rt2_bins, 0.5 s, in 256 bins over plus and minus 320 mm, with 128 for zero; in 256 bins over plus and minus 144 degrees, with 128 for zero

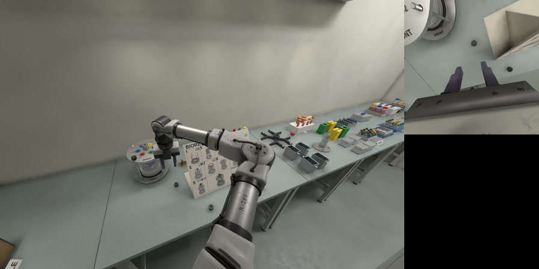R 747 -39 205, 0 0 -100, -10 -99 0, 43. Base. Camera 253 -30 699, 78 -28 -56, -34 -94 0

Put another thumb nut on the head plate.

0 90 95 112 128 128 132 155 128 128 128
